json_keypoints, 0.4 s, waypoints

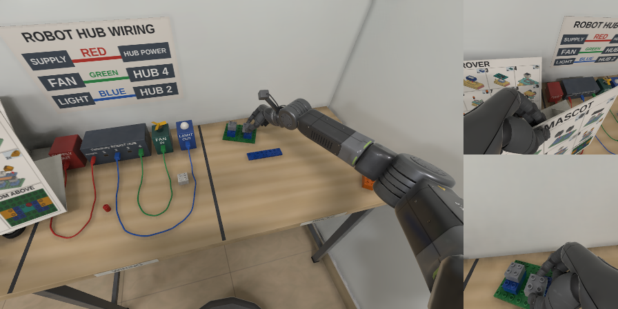R 685 -172 66, 18 59 -79, 95 -30 0, 15, tips 15 25 124, 15 66 125, 6 45 63, -10 42 56, -22 42 51. L 438 579 352, -13 -64 -76, -94 -16 29, 0, tips 16 -41 124, 21 -53 126, 5 -51 124, -12 -48 121, -28 -50 110. Base. Head -9 45. Camera 97 -11 572, 66 -11 -74, -16 -99 1
{"right": {"points": [663.3, -243.2, 160.1, 668.4, -167.2, 65.7, 702.0, -177.7, 65.7], "thumb": [15.0, 25.2, 123.9], "index": [15.4, 66.1, 125.3], "middle": [6.5, 44.7, 62.9], "ring": [-9.8, 42.0, 56.3], "little": [-21.9, 41.5, 50.9]}, "left": {"points": [452.9, 656.3, 442.4, 428.3, 577.7, 354.5, 447.2, 580.8, 348.7], "thumb": [15.8, -40.7, 123.7], "index": [20.8, -53.3, 125.6], "middle": [4.8, -51.0, 124.2], "ring": [-11.7, -48.2, 121.5], "little": [-27.9, -49.8, 109.5]}, "base": [0.0, 0.0, 0.000], "head": [-0.158, 0.784]}

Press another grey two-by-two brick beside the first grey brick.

{"right": {"points": [685.2, -254.5, 149.1, 698.5, -181.2, 54.5, 717.8, -187.5, 54.5], "thumb": [16.4, 43.4, 119.1], "index": [17.2, 48.7, 120.1], "middle": [6.5, 44.7, 62.8], "ring": [-9.9, 42.2, 56.1], "little": [-21.5, 41.5, 50.9]}, "left": {"points": [452.9, 656.3, 442.9, 428.0, 577.7, 355.2, 446.9, 580.8, 349.3], "thumb": [18.6, -77.7, 101.7], "index": [19.0, -27.5, 111.6], "middle": [4.9, -42.2, 119.6], "ring": [-11.0, -43.8, 119.4], "little": [-27.9, -50.4, 109.6]}, "base": [0.2, -0.1, 0.000], "head": [-0.157, 0.783]}
